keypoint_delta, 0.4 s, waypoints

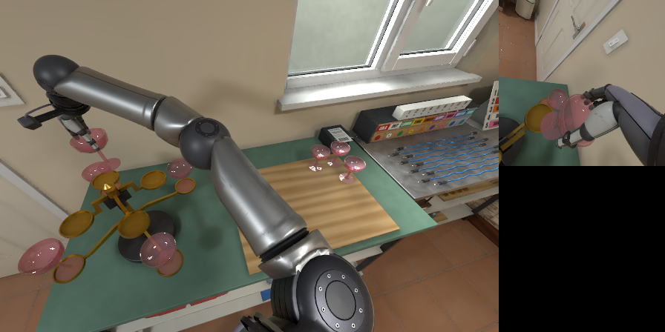R -425 325 404, 3 100 -3, -83 4 55, 76, tips 13 -6 104, 18 85 106, 3 81 105, -11 78 102. Base. Head -50 46. Camera 696, 0 72 69, 100 0 0

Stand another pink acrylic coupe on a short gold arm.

R475506484489501515508498490t499513502i500496501m500491500r501497500 B500500500 E501500
